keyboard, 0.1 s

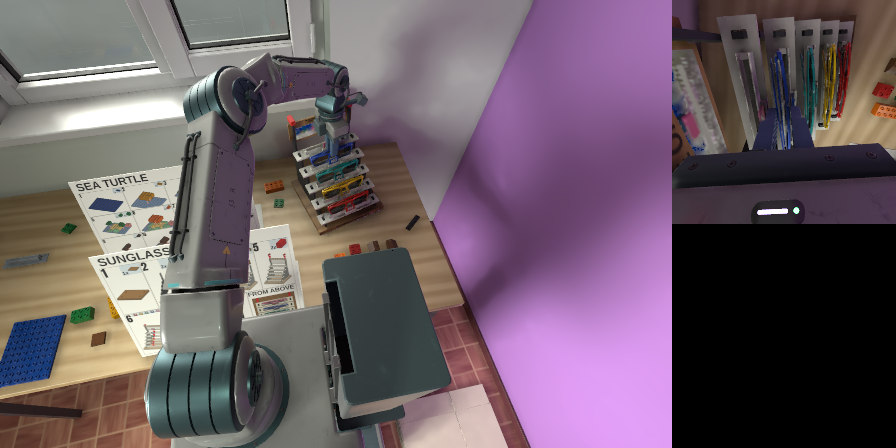R -12 677 697, 0 100 -1, 47 -1 -88, 16. Base. Head -100 57. Camera 868, 0 84 54, 100 0 0

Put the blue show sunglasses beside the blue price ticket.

> f2 x2
